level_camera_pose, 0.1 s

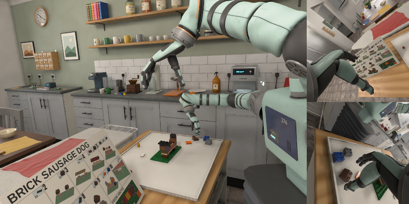R 222 471 1230, 0 100 0, 20 0 -98, 65, tips 13 0 105, 20 77 105, 5 78 105. L 24 86 591, 0 100 0, 100 0 -3, 81, tips 13 10 103, 18 -89 104, 3 -90 105. Base. Camera 1385, -1 22 98, 100 6 0
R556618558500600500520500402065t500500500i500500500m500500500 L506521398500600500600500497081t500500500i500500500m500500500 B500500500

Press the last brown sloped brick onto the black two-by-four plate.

R556619557500600500520500402050t500510500i500494500m500495500
